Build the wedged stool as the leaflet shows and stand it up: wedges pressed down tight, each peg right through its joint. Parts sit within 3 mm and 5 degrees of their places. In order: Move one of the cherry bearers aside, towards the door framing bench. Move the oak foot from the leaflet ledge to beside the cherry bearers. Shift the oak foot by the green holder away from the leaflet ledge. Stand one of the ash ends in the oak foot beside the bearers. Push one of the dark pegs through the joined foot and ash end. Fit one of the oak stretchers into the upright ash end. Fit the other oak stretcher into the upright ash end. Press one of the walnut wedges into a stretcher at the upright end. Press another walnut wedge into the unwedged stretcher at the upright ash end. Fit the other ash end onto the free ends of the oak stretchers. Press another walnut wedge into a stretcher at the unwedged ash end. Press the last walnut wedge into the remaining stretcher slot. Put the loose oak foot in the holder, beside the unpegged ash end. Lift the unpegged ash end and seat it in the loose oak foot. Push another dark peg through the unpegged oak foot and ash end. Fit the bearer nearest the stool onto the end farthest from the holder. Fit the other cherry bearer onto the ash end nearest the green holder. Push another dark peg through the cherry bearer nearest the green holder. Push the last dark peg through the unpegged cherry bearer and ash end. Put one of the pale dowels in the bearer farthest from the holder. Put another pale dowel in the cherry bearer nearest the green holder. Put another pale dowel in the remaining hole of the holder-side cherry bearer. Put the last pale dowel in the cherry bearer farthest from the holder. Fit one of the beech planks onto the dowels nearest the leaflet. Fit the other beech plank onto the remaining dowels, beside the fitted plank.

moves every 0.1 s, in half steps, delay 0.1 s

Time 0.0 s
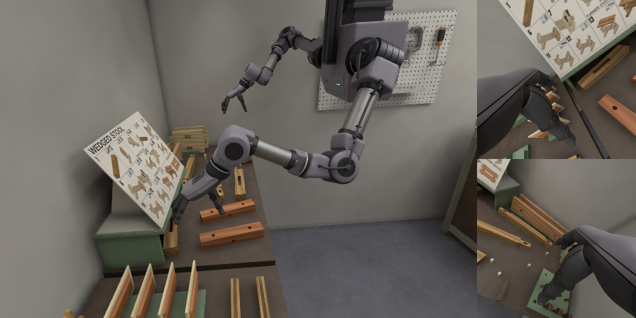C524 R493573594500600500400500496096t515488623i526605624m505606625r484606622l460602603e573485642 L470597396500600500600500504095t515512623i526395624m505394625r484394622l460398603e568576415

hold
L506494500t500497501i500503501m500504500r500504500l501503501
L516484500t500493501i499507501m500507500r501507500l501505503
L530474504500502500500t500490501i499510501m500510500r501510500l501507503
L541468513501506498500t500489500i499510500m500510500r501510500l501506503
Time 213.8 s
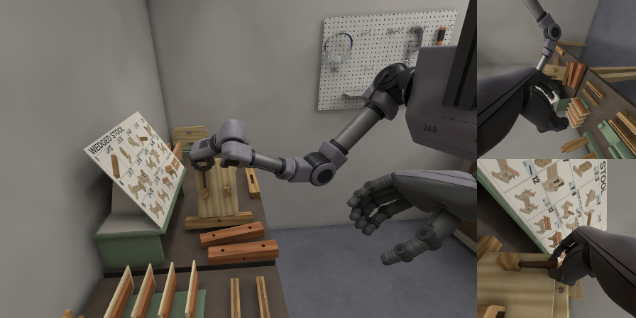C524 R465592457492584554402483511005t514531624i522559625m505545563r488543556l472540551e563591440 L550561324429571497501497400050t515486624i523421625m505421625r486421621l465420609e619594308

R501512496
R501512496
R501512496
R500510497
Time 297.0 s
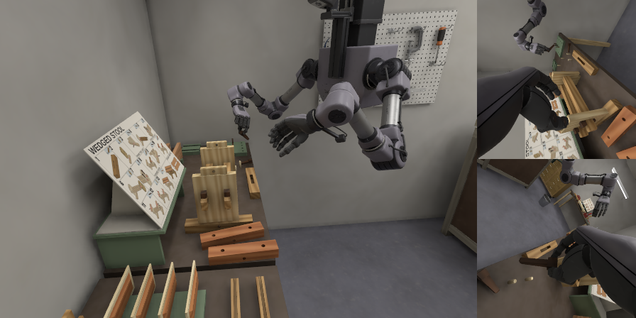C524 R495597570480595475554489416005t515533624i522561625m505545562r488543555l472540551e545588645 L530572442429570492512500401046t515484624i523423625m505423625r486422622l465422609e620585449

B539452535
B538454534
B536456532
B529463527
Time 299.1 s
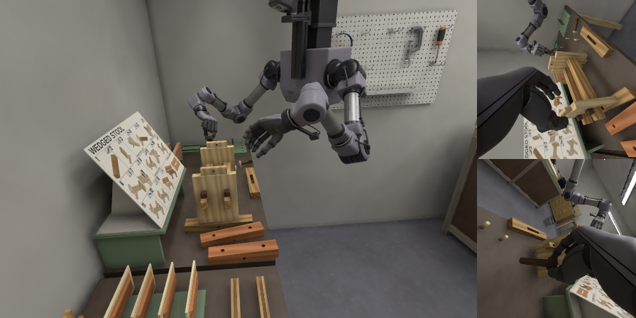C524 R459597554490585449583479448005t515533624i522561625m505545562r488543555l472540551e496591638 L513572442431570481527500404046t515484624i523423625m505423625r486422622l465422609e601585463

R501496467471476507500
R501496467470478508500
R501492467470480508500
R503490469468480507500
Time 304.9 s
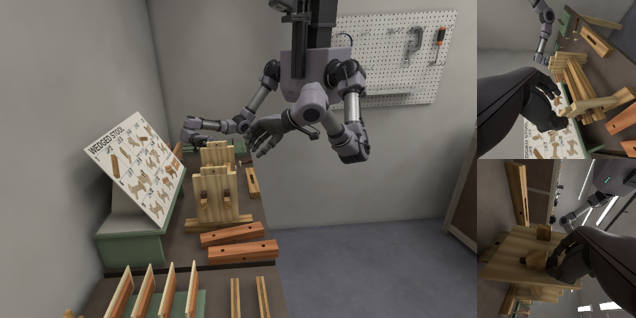C524 R462610519511537408597476502005t515533624i522562625m505545562r488543555l472540551e500596604 L513572442431570481527500404046t515484624i523423625m505423625r486422622l465422609e601585463

hold
hold
R501500498
hold
hold
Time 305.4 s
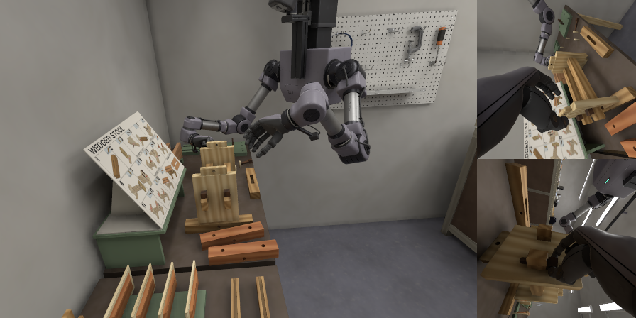C524 R462610520511537408597476502005t515533624i522562626m505545562r488543555l472540551e500596604 L513572442431570481527500404046t515484624i523423625m505423625r486422622l465422609e601585463

hold
R500500500t505520492i498479491
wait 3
Rt505519493i498481492
Rt502509498i499490497
Rt499500500i500500501
Rt500499500i500501500
hold
Rt501499500i500500499
Ri500501500
Rt500494500i500505500m500500501r500500501l500500501
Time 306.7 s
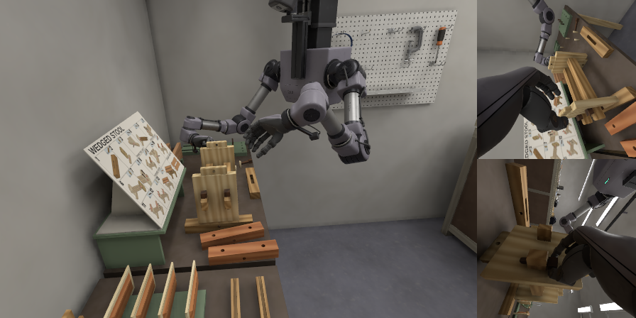C524 R462610520511537408597476502009t515531624i522564626m505545562r488543555l472540551e500596604 L513572442431570481527500404046t515484624i523423625m505423625r486422622l465422609e601585463

Rt500493500i501506500m500499506r500499505l500499504
Rt500495500i500504500m500500507r500499506l500499504
Ri500501500m500500506r500499505l500499504
Rm500500506r500499505l500499504
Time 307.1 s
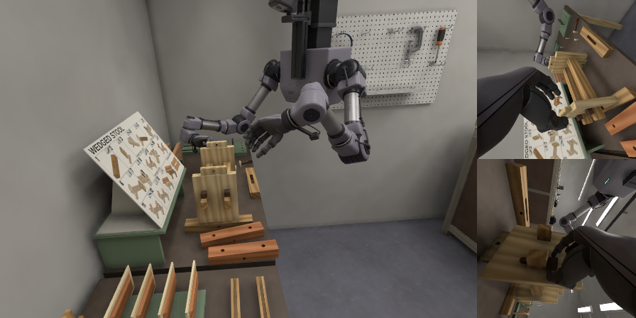C524 R462610520511537408597476502017t515525624i522569626m505544569r488542561l473539555e500596604 L513572442431570481527500404046t515484624i523423625m505423625r486422622l465422609e601585463

Rm500499505r500499504l500499503
Rr500499503l500499503
hold
Rt500499500r500500501
R500500506t500496500i500504500
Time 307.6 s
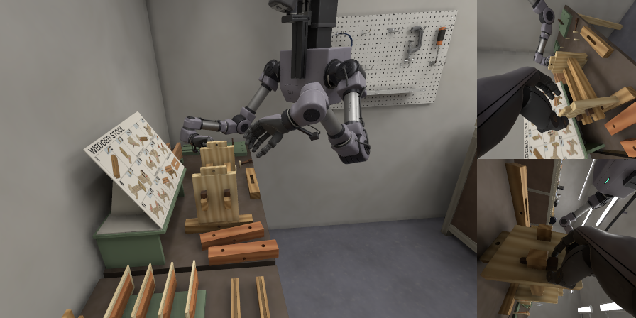C524 R462610520511537408597476502017t515524624i522569626m505543574r489540566l473538560e500596604 L513572442431570481527500404046t515484624i523423625m505423625r486422622l465422609e601585463

R500498513
R497494529
R494486545
R494482547
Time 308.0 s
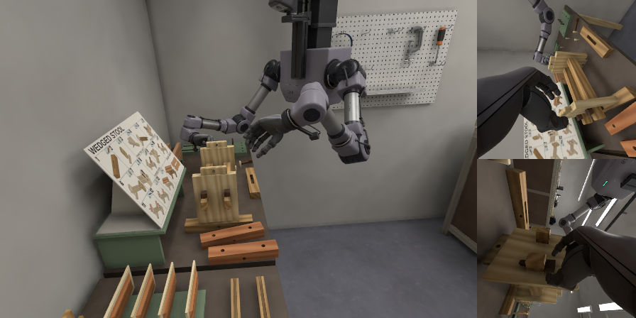C524 R462608526511537408597477502022t515521624i523573626m505543574r489540566l473538560e499596610 L513572442431570481527500404046t515484624i523423625m505423625r486422622l465422609e601585463

R496486536
R497492519498498499500
R499498507
hold
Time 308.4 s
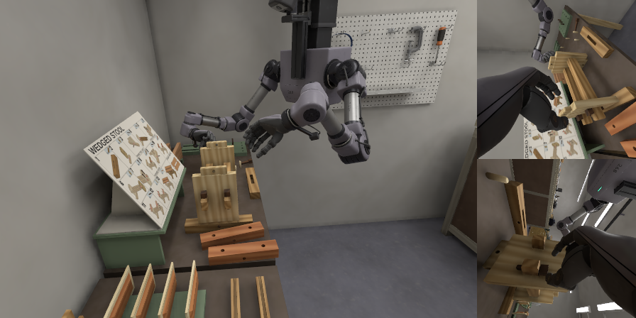C524 R461606531512537408597476503022t515521624i523573626m505543574r489540566l473538560e498596615 L513572442431570481527500404046t515484624i523423625m505423625r486422622l465422609e601585463

R500500500
hold
B498502496
B494509486
B488518473
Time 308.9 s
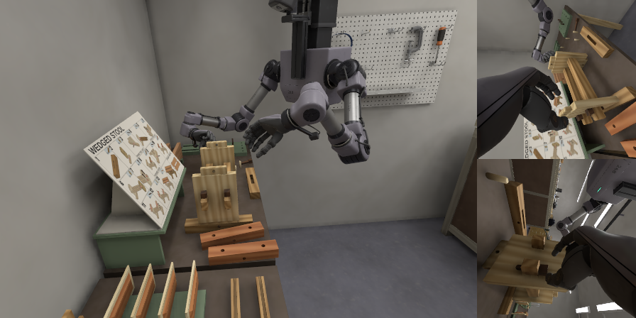C524 R461606532511537408597476502022t515521624i523573626m505543574r489540566l473538560e500596616 L512572442431570482526500403046t515484624i523423625m505423625r486422622l465422609e601585463

B483526460
B478534448
B475541439
B472545433
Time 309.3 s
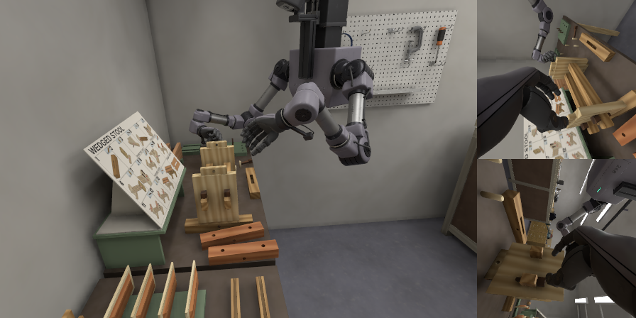C524 R470606544499537407597476489022t515521624i523573626m505543574r489540566l473538560e522596622 L509572449429570491513500401046t515484624i523423625m505423625r486422622l465422609e599585456

B470549427
B471549427
B471548428
B473545432
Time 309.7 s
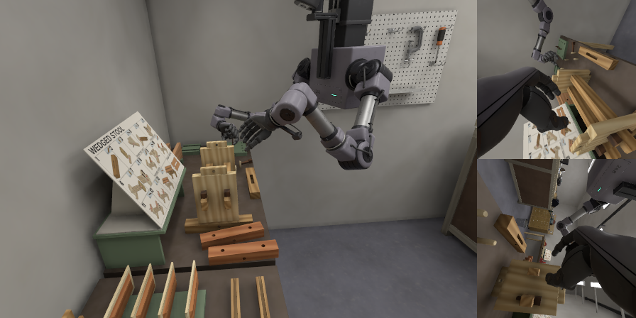C524 R489606561478537410592476468022t515521624i523573626m505543574r489540566l473538560e558596626 L505572459429570507491500400046t515484624i523423625m505423625r486422622l465422609e595585447

B475541438
B478536446
B482528457
B487520468
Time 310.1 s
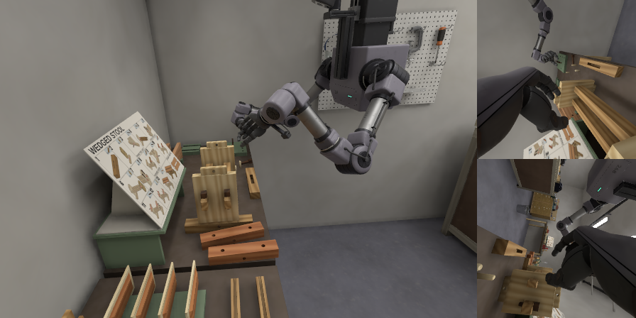C524 R506606571462537415585476452022t515521624i523573626m505543574r489540566l473538560e583596623 L504572468432570519473500404046t515484624i523423625m505423625r486422622l465422609e591585440

B492511481
hold
hold
hold
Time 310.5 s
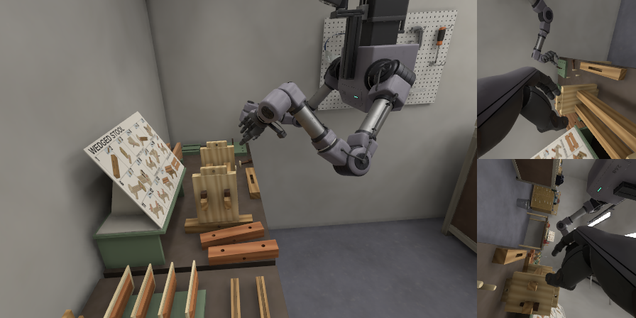C524 R511606574458537417582476448022t515521624i523573626m505543574r489540566l473538560e588596623 L504572471432570523468500405046t515484624i523423625m505423625r486422622l465422609e590585440

hold
hold
hold
R500506503501504498500
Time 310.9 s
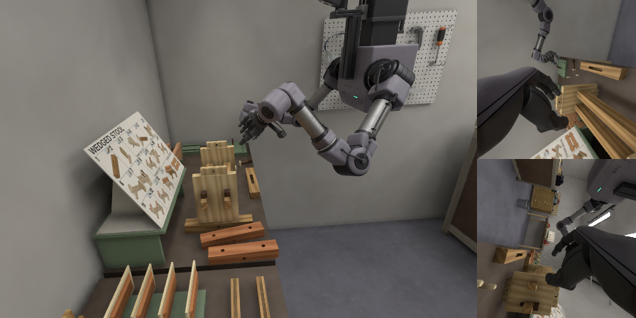C524 R511606574458537417582476448022t515521624i523573626m505543574r489540566l473538560e588596623 L504572471432570523468500405046t515484624i523423625m505423625r486422622l465422609e590585440

R501514508503510497500
R504528517502520494500
R506540524505528491500
R510544529506532490500
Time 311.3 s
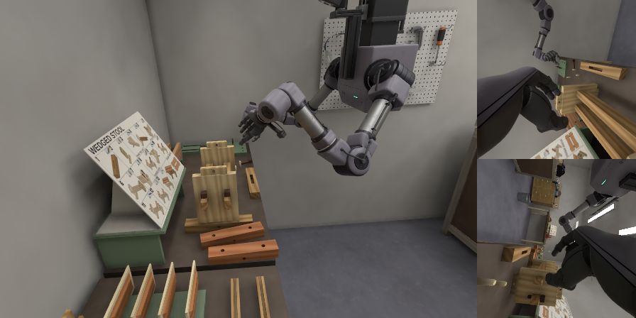C524 R511612577449541424573474437022t515521624i523573626m505543574r489540566l473538560e595598626 L504572471432570523468500405046t515484624i523423625m505423625r486422622l465422609e590585440

R511546533506536490500
R516546537506538492500
R519542537506536492500
R523540535505536494500
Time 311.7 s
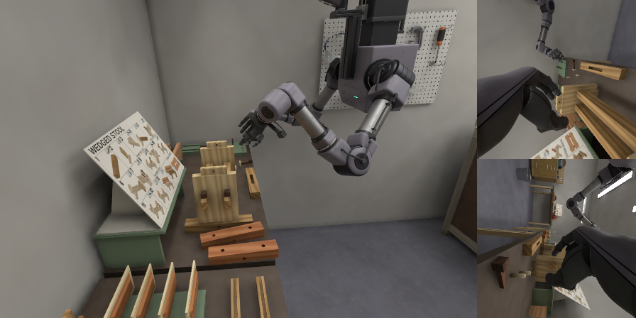C524 R513622586434549442552473419022t515521624i523573626m505543574r489540566l473538560e610601634 L504572471432570523468500405046t515484624i523423625m505423625r486422622l465422609e590585439

R527542530505536497500
R531552516506532500500
R533556499505526504500
R527550489503520505500
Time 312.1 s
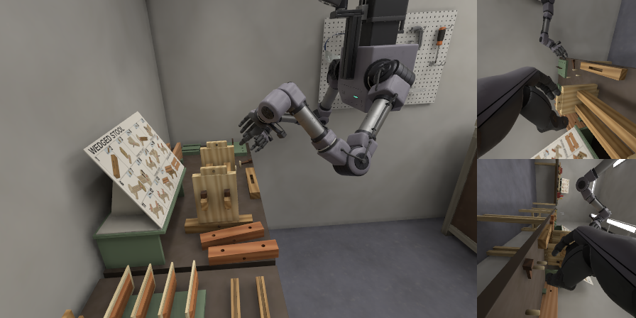C524 R519633590423551461531476408022t515521624i523573626m505543574r489540566l473538560e627603636 L504572471432570523468500405046t515484624i523423625m505423625r486422622l465422609e590585440

R522536490503512505500
R511518493502506504500
hold
hold
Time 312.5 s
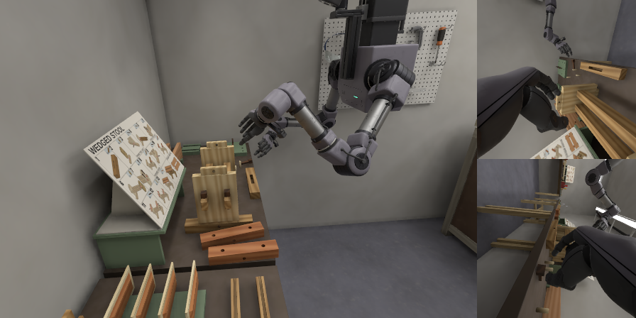C524 R522638589420549467525478406022t515521624i523573626m505543574r489540566l473538560e632604633 L504572471432570523468500405046t515484624i523423625m505423625r486422622l465422609e590585440

hold
R493502496501500498500
R484508494
R471514488
R465520486500498500500
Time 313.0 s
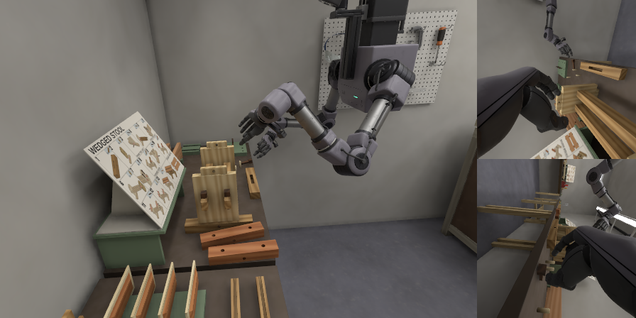C524 R520639588420550467525479406022t515521624i523573626m505543574r489540566l473538560e629606629 L504572471432570523468500405046t515484624i523423625m505423625r486422622l465422609e590585440

R465518486
R473516488
R482512493
R488508495
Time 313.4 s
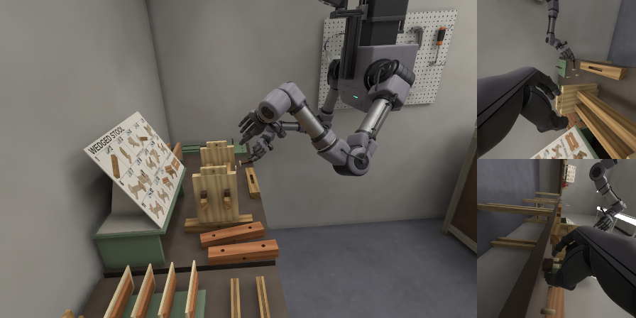C524 R513643585420550466526478406022t515521624i523573626m505543574r489540566l473538560e622608623 L504572471432570523468500405046t515484624i523423625m505423625r486422622l465422609e590585440

hold
R498502499
hold
hold
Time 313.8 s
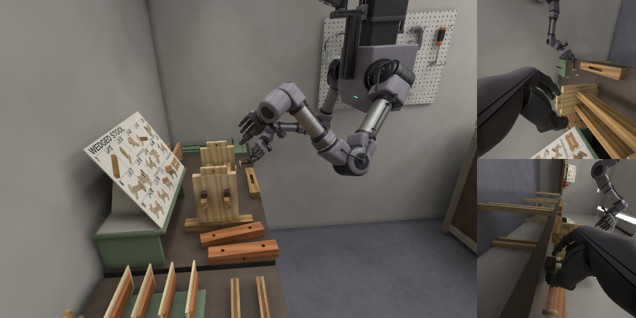C524 R512644584420550466526478406022t515521624i523573626m505543574r489540566l473538560e621608622 L504572471432570523468500405046t515484624i523423625m505423625r486422622l465422609e590585440

Rt500502500i500498500
Rt500505500i499495500
Ri499495500
Rt500504500i500494500
Rt500503500i500494500
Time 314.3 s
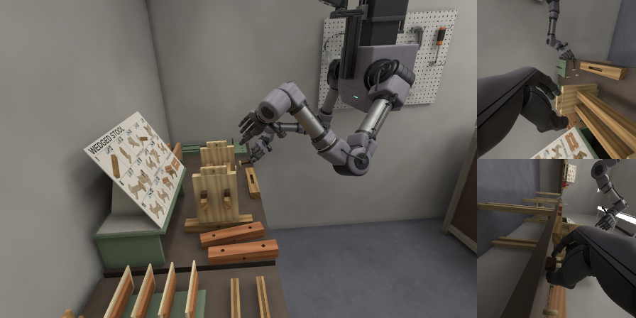C524 R512644584420550466526478406015t515525624i522568626m505543574r489540566l473538560e621608622 L504572471432570523468500405046t515484624i523423625m505423625r486422622l465422609e590585440

Rt500503500i500494500
Rt500503500i500494500
Rt500504500i500494500
Rt500504500i500494499
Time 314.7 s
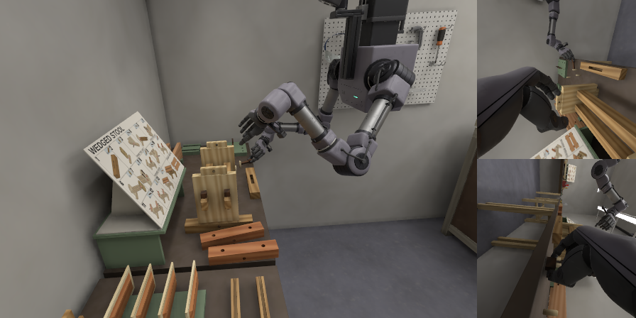C524 R512644584420550466526478406009t515528624i522561626m505543574r489540566l473538560e621608622 L504572471432570523468500405046t515484624i523423625m505423625r486422622l465422609e590585440

Rt500503499
Rt501509497i499490496m500500498r500500498l500500498
Rt502516495i499485493m500500497r500500497
Rt503517495i499484493m500500497r500500497l500500497
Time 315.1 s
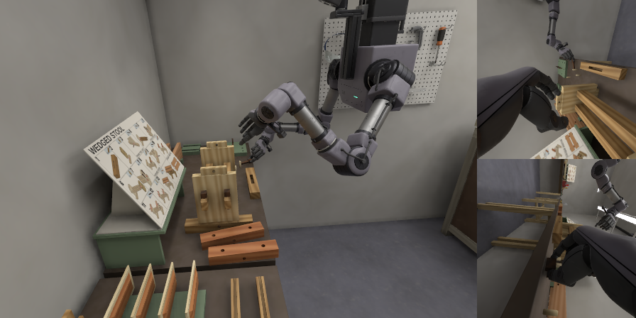C524 R512644584420550466526478406007t514529624i521558625m505543573r489540565l473538559e621608622 L504572471432570523468500405046t515484624i523423625m505423625r486422622l465422609e590585440

Rt503518495m500500497r500500497
Rm500500497r500500497l500500498
Rm500500497r500500497l500500498
Rt504517495i499484494m500500497r500500497l500500498
